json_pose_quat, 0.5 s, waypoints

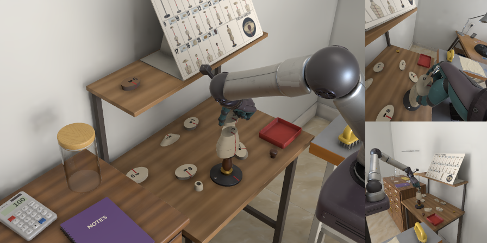R 503 39 242, 31 -5 -95, -17 -99 0, 40, tips 15 8 125, 15 81 125, 6 45 63, -10 42 56, -22 42 51. Base. Camera -146 976 1070, 54 -59 -60, -74 -67 0
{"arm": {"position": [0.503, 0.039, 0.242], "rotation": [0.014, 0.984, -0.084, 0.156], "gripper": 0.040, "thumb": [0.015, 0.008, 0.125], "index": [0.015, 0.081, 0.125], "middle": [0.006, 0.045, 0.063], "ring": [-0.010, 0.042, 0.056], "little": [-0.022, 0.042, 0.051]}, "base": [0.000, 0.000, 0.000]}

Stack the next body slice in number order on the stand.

{"arm": {"position": [0.503, 0.039, 0.203], "rotation": [0.013, 0.984, -0.084, 0.156], "gripper": 0.025, "thumb": [0.015, 0.020, 0.124], "index": [0.016, 0.069, 0.124], "middle": [0.006, 0.044, 0.064]}}
